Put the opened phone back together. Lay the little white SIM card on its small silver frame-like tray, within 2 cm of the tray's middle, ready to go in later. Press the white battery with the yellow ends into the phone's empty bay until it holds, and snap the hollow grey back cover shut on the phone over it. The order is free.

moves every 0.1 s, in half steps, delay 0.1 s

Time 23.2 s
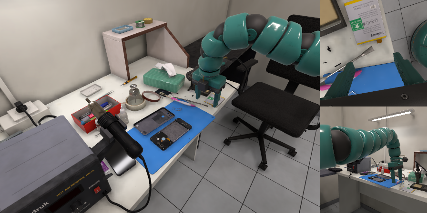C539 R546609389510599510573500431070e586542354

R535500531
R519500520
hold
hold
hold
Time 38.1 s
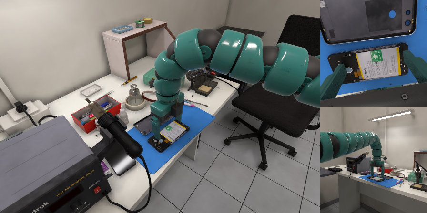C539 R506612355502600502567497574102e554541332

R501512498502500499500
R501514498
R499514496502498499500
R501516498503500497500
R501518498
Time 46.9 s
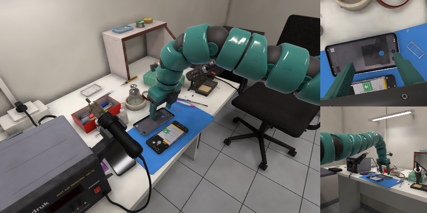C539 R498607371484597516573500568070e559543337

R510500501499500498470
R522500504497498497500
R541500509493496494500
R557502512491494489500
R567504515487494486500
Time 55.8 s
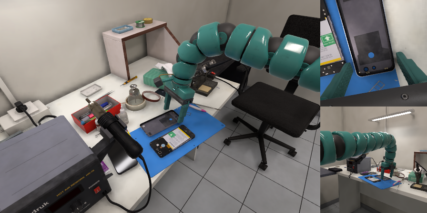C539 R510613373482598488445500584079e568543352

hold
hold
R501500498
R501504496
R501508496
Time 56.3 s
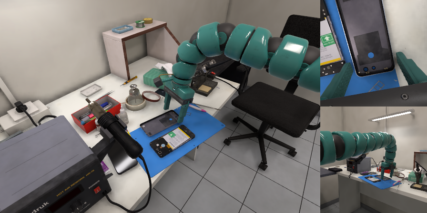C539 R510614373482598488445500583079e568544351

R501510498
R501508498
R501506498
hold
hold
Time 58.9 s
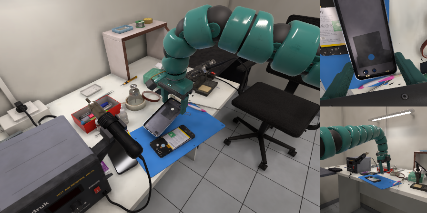C539 R511600371504599516426492567074e557531335

R505458491541468466500e468500420
R505458491540468468500e480524432
R505462491542470470500e489532437
R504464493543470473500e502538442
R505468491541472478500e519536454
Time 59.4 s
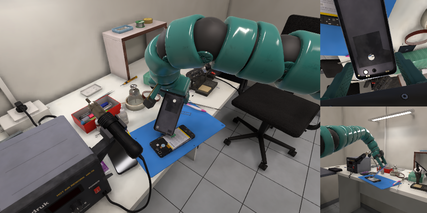C539 R511589369519582554408496540074e550532316

R504474493539474486500e529524463
R504484495531480492500e532524476
R504490495520486495500e523526486
R503494497511492497500e513518491
R502498499509494498500
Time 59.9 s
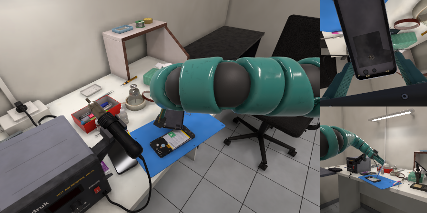C539 R511583367514559579402498519074e557540307

R501494498509496498500e507514496
R501492498509496498500
R502498494507494498500
R503496497509494498500
R499494496508492500500
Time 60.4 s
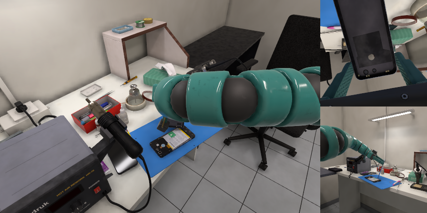C539 R512582367511553584401499513074e559542306

R490496491509490498500
R495494495509492498500
R499492496508494500500
R499492498508494502500
R507494498510496501500e492478483
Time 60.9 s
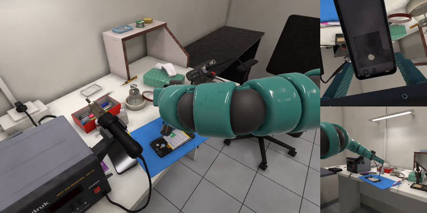C539 R510581367505545589400499506074e560538302

R511500499508496500500e496512491
R509504496508492500500e498524493
R507494498510488501500e496512486
R506494493510486503500e496506486
R506496493509486505500e494508490
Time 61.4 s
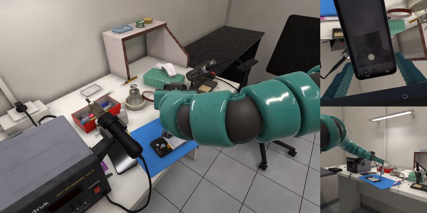C539 R511581367505538592400500505074e559538300

R508498494509484505500e497512489
R510496494510482503500e497508487
R508494492512480503500e497506482
R508500492515476506500e497516474
R509500490519474505500e497522468
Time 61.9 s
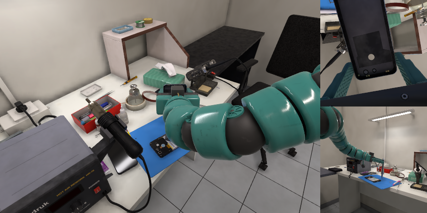C539 R511581367499528596400500499074e558534295

R509500490522474504500e500524465
R507502490526472505500e504534464
R507504490532472505500
R505502489530476504500e511556497
R503500490524482505500e511550512
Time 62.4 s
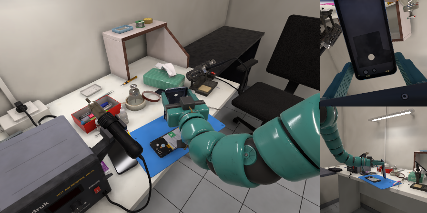C539 R512582365477503597403499477074e559538287

R502500494e508534508
R501498496504496501500e500516500
R502496499502498501500e497510497
Re497508497
Re497506497
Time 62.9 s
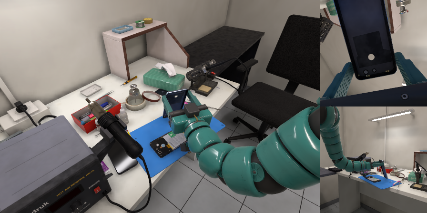C539 R512583364469491595405500469074e561543289

Re497506495
Re495506495
Re497504495
Re497504495
R501498498500500500500
R501502498
R499508498
R501514498498500499500
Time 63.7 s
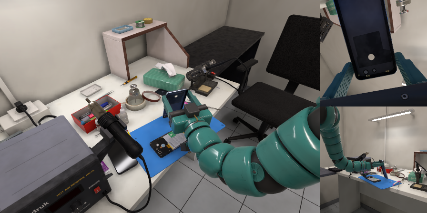C539 R512583364469491595405500469074e561544290

R504518495494500498500
R504512495494500498500
hold
hold
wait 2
R501502498e499500504
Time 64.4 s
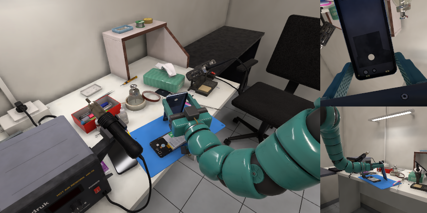C539 R512586363469494595405500469074e561545290

Re498498508
Re499496512
R500502500e498496514
Re500496515
Re500498515
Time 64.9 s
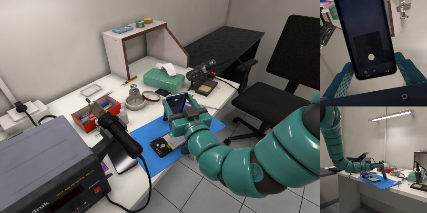C539 R512586363470494595405500470074e561544292

Re501496513
Re501496511
Re502498509
Re502496509
hold
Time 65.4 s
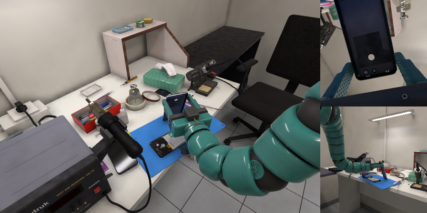C539 R512586363470494595405500470074e561544295

R502500499e501498502
Re501498502
Re499496502
hold
hold
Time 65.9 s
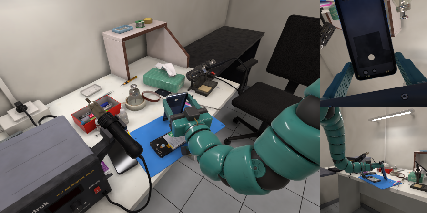C539 R512586363469494595405500469074e561544296

hold
R501502496488504497500e502482499
R501504488479508494500
R502506484475508493500
R502506484475508493500
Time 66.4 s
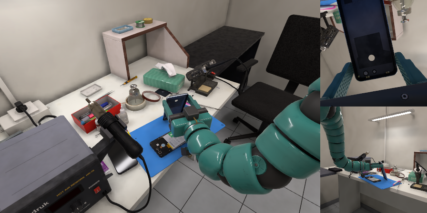C539 R512587362472502596404500472075e561540295

R502508484475508493500
R500508484475508493500
R500506485474508495500
R500508484474508495500
R500508484476506495500
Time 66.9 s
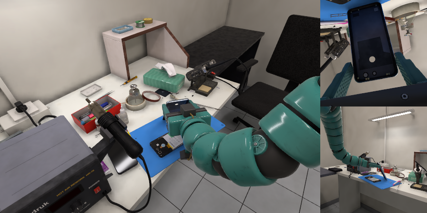C539 R512589358480525595402500479075e559529292

R498508485474506495500
R499508483474508495500
R499510483474508497500
R498508485474508497500
R497508487476508497500
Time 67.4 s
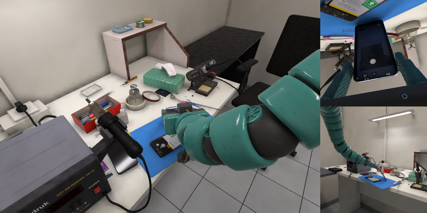C539 R512591353487546588401500486075e557521292

R497506489480506496500
R498506491486504498500
hold
hold
hold
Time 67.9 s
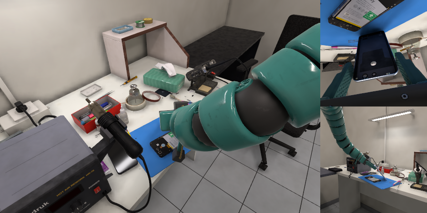C539 R511593351493559580400500491075e555516294

hold
R501500498498500499500
hold
hold
R501502498496500499500e494492500
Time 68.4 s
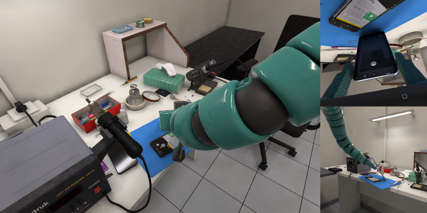C539 R511593351493559580400500491074e555515294

R500504494490502499500
R497508489480506498500
R494514484469510498500e495488534
R491516481463512500500e506498552
R491520481458512501500
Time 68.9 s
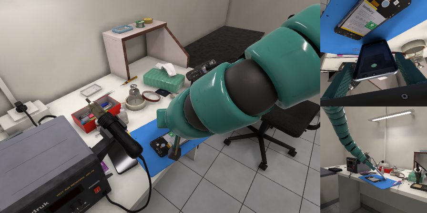C539 R510595348498572570400500496075e553513297

R492518485460510501500
R491514487466508501500
R493512490475506501500
R496508493483504501500
R499504496490502499500
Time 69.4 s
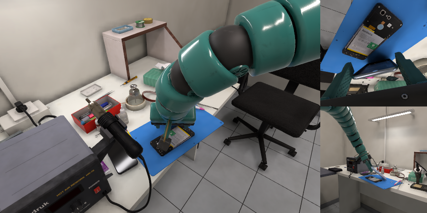C539 R508599345502589546400500504075e554513309

hold
hold
hold
hold
R499500496496502501500
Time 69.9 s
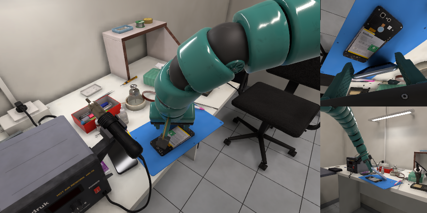C539 R508599345503590543400501505074e554514310

R496504493487504503500
R491510489477508502500
R489514487470510504500
R493516488474508503500
R495508495482504503500
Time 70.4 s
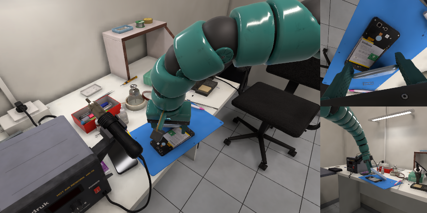C539 R506602342503596527401500511075e554518315

R497504495489502501500
hold
hold
R501500496
hold
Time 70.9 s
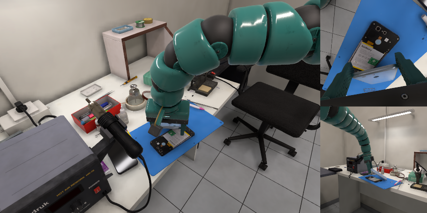C539 R505603342503598521401500513074e554521318

R501498498
Re502502501
hold
Re504508501
R502496499
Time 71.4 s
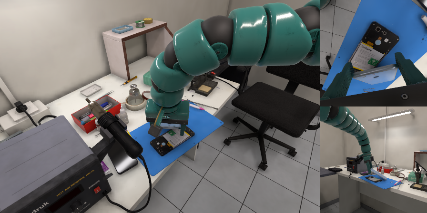C539 R505602342503598521401500512074e554522318

Re506510502
Re503512503
Re504516501
Re504516501
Re504516501
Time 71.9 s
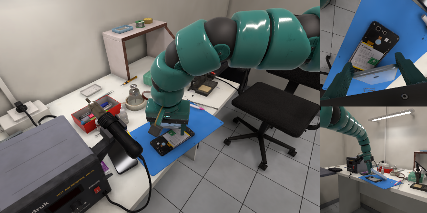C539 R505603342503598521401500512074e556524319

Re503516503
Re504520501
Re504522501
Re502522501
Re502522501
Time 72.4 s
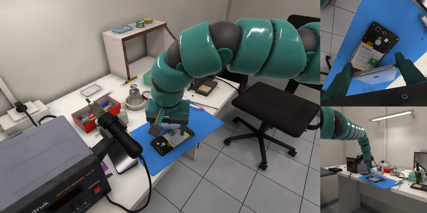C539 R505602342503598521401500512074e557530319

Re502522501
Re500522500
Re501520498
Re501518498
hold
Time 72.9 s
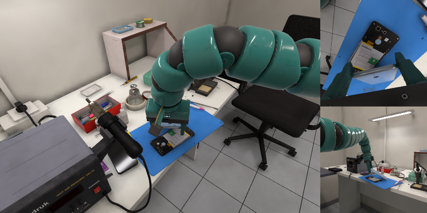C539 R505602342503598521401500512074e557535319

R501500498e499514498
Re499518498
hold
Re500510500
hold
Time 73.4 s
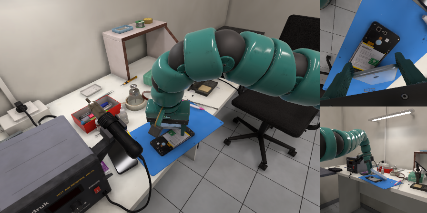C539 R505602342503598521401501512074e557540319

R501500498
hold
hold
hold
R499502498498502501500
R497506495491504504500
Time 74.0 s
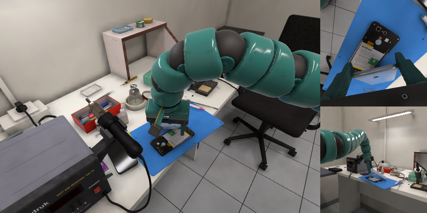C539 R505603342503598521401501512074e557540319

R494512492480506505500
R490516491472508504500
R488520490465512505500e497480549
R487522488462512508500
R486514492464512511500
